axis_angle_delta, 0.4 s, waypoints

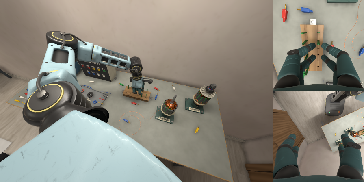R 273 -387 589, 0 0 -100, 0 100 0, 112, tips 19 -66 131, 19 66 131, -19 66 131, -19 -66 131. L 419 307 87, 5 -11 -99, -91 -42 0, 14, tips 19 15 131, 19 -15 131, -19 -15 131, -19 15 131. Base. Head 42 54. Camera 106 49 649, 43 39 -81, 67 -74 0

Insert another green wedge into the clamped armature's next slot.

right position: 0.0 0.0 0.0; rotation: 1.00 0.04 -0.02 0.1
left position: 0.0 0.0 -2.0; gripper: 0.3; thumb: 0.0 -0.6 0.0; index: 0.0 0.6 0.0; middle: 0.0 0.5 0.0; ring: 0.0 -0.6 0.0
base: 0.0 0.0 0.0
head: -0.1 0.0
